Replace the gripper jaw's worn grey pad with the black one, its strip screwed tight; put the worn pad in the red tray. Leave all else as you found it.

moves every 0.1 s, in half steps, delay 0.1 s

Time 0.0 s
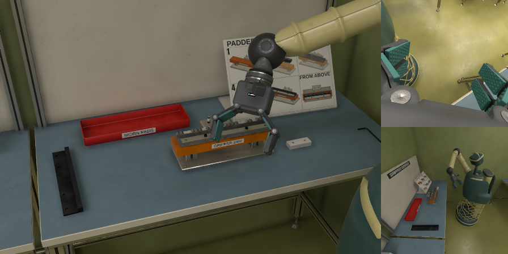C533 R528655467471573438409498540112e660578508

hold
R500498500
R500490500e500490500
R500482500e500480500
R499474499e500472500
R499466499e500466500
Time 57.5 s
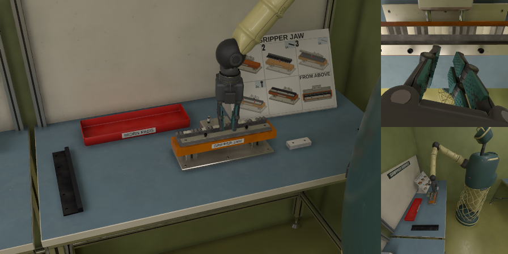C533 R531698560499600500600501500026e611554575

R569518521
R540532511
R516536505
R502528501
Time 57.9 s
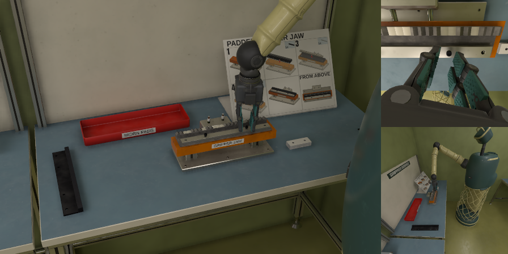C533 R544703564499600500600501500026e624555578

R498514499
R501504498
hold
hold
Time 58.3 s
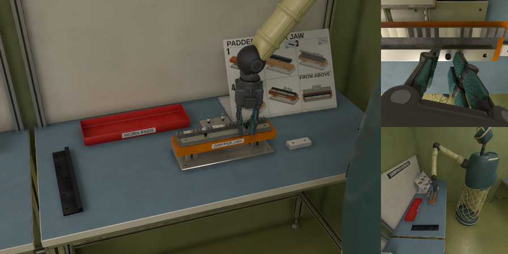C533 R544705564499600500600501500026e622557578

R501500498498500499490
R500498500500500500490
R500496507500500500492
R503496511
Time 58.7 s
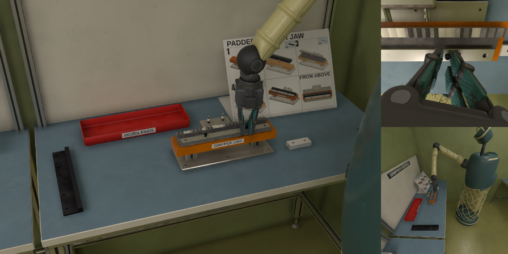C533 R544705565500600500600500500013e622557578

R505498491
R505500471
R495500472
R484500488
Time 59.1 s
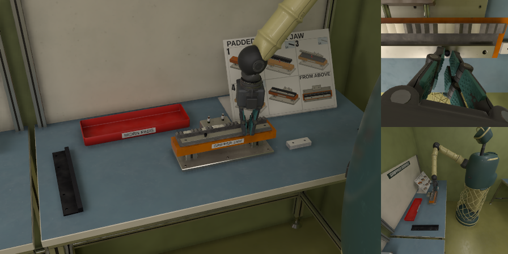C533 R545705562499600500600501500012e622556578

R485498519
R491498539
R501498538
R510498515
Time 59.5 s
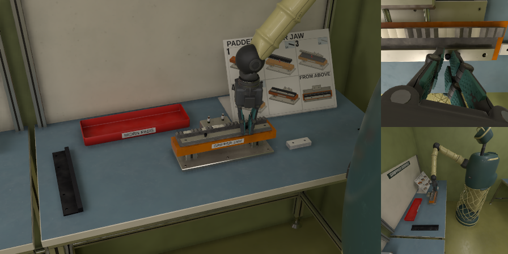C533 R544705566501600499600499500013e622557579

R511498481
R504498461
R492498465
R484498484
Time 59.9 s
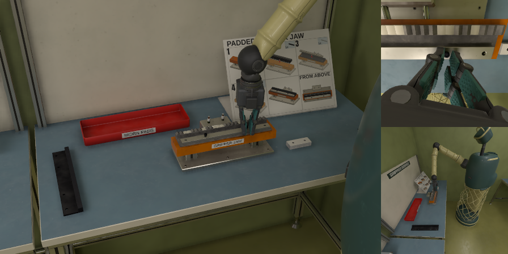C533 R545705562500600500600500500012e622556578

R485498519
R490498538
R501498535
R510498519
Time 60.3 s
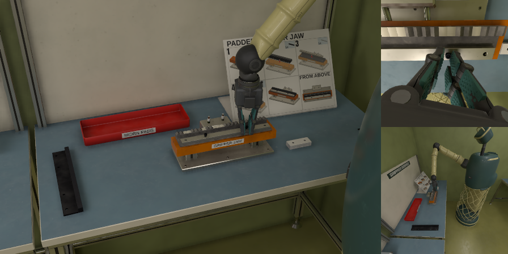C533 R544705565500600499600500500014e622557579

R511498485
R504500461
R492500465
R483500486
